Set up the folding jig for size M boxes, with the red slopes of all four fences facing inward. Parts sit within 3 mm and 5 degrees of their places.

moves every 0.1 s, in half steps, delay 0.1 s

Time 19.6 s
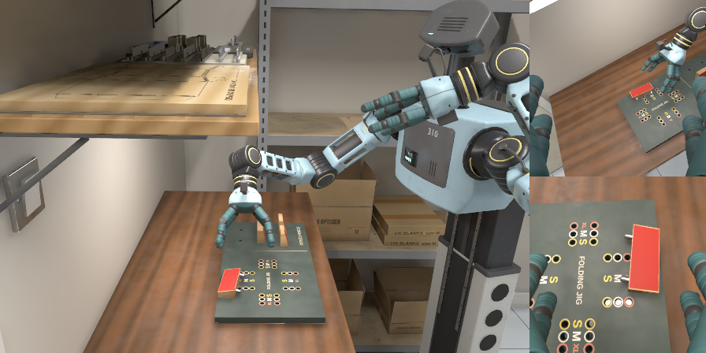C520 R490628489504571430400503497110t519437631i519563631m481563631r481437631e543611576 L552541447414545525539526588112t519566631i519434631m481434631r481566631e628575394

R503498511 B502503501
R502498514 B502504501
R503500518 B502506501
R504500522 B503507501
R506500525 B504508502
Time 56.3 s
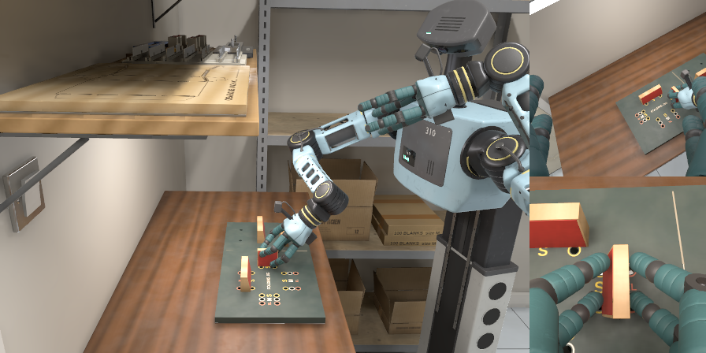C520 R505645503432573497497502600020t519483631i519519631m481518630r481477631e531595580 L551541448414545525539526588112t519566631i519434631m481434631r481566631e627575396

Rm500508501r500502500
R501496504t500497500i500503500m500509501r500501500
R501494504m500508501e496490499
R501478504e487470498
R503456503m500498500e479446494
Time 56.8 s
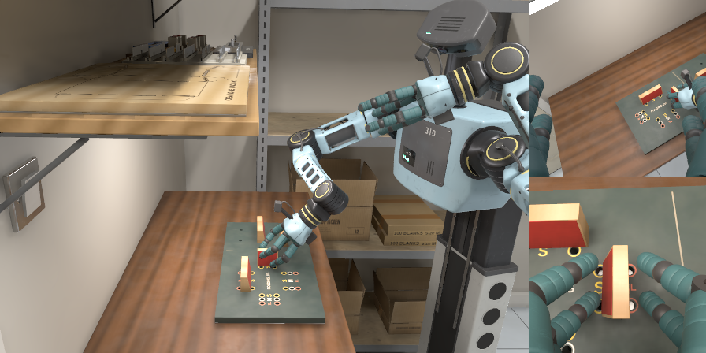C520 R504644503432573497497502600031t519477630i519523631m481529631r481477631e531593580 L551541448414545525539526588112t519566631i519434631m481434631r481566631e627575396

R503438503m500495500e476428489
R504430505500504500500e478422488
R505442511499516498500e482428482
R508460519501532496500m500498500e488438468
R509478524500546492500e493450462
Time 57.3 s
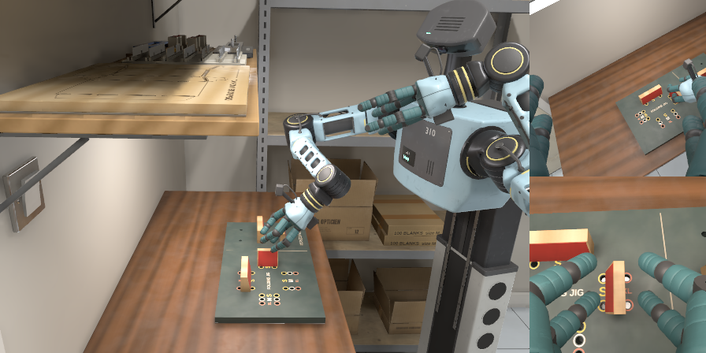C520 R505632504432573500503502600032t519476631i519524631m481525631r481477631e526577577 L551541448414545525539526588112t519566631i519434631m481434631r481566631e627575396

R511490530498556488500e497458461
R512496534497562484500e498462467
R513498536494564481500e499468477
R513498536493564483500e500466479
R513498536494564487500e500466485
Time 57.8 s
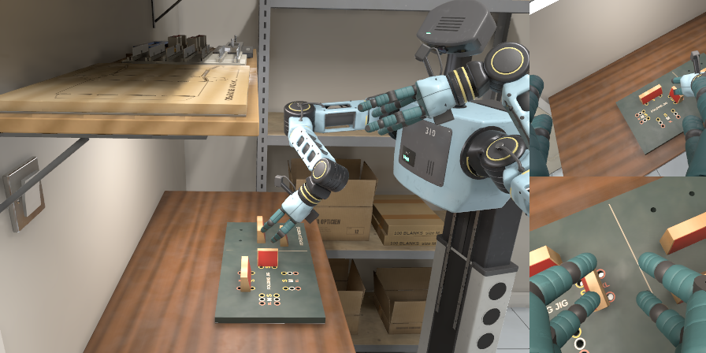C520 R508630511446580526546502589032t519476630i519524631m481524631r481477631e525568570 L551541448414545525539526588112t519566631i519434631m481434631r481566631e627575396

R513498536498564494500e504466478
R515500535502564499500e505464474
R515500535507564504500e507464462
R513500536512564507500e511458455
R513500536517564507500e515460452
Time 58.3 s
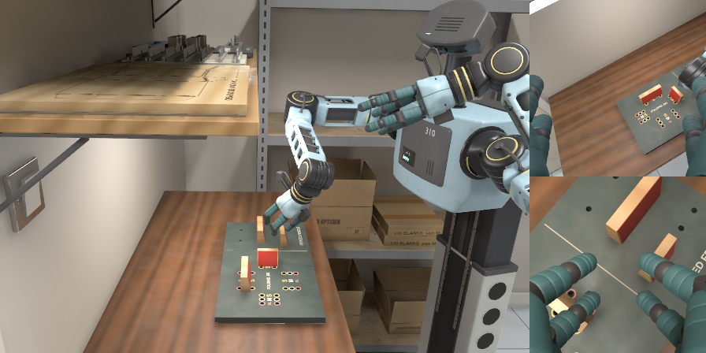C520 R511630519467581549583501555032t519476630i519524631m481524631r481477631e527560564 L551541448414545525539526588112t519566631i519434631m481434631r481566631e627575396

R511502536519564507500e514476456
R510504534516560505500
R509508531511554503500
R508508525507540502500e501510489
R505506517504526501500e504496486
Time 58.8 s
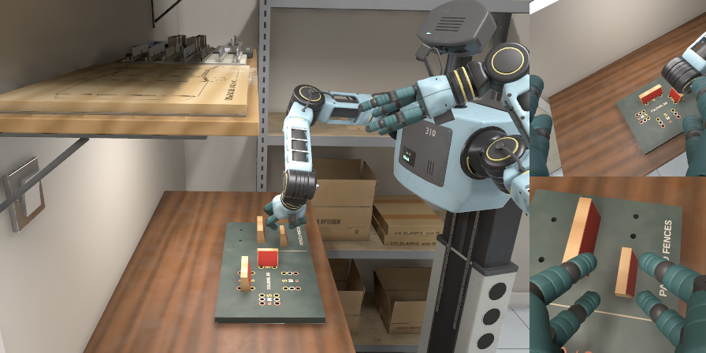C520 R514631527491573568599501512032t519476631i519524631m481524631r481477631e528558558 L551541448414545525539526588112t519566631i519434631m481434631r481566631e627575396

R505504509502512499500
hold
hold
hold
R501500504
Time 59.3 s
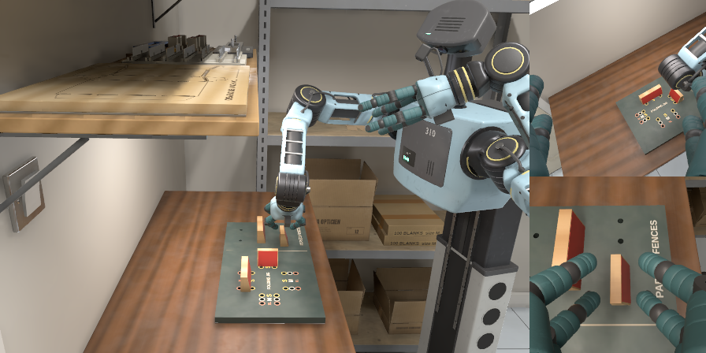C520 R515632528497572570600500504032t519476630i519524631m481524631r481477631e529557557 L551541448414545525539526588112t519566631i519434631m481434631r481566631e627575396

R502504506
R502510506
R500526508500502500500
R502542512
R501552516
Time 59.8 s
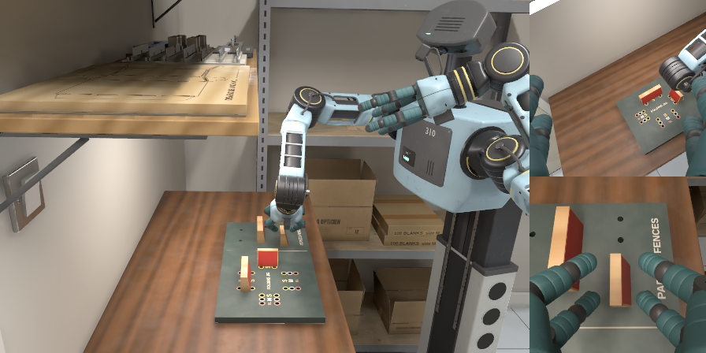C520 R514636529498572570600500503032t519476631i519524631m481524631r481477631e528560557 L551541448414545525539526588112t519566631i519434631m481434631r481566631e627575396

R503552516t500504500i500495500m500495500r500504500
R502540512
R502524508m500495500r500504500
R501510504t500504500i500495500m500495500r500504500
Ri500495500m500495500r500504500
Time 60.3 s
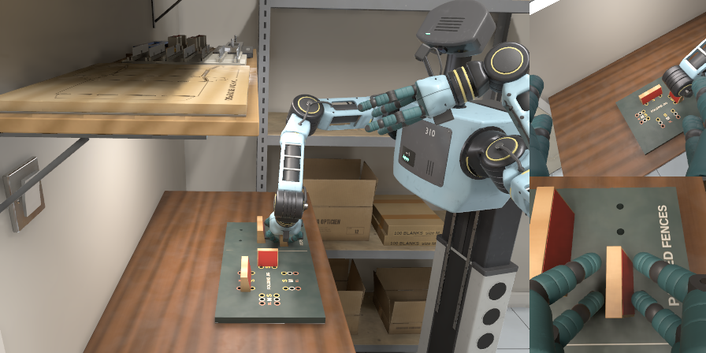C520 R514644531498572570600500503022t519481630i519519631m481519631r481481631e528564557 L551541448414545525539526588112t519566631i519434631m481434631r481566631e627575396

R501500502t500504500m500501500r500504500
Rt500504500i500495500m500501499r500504500
Ri500496500r500504500
Rt500504500i500496500r500504500
Rt500499500i500495500r500499500
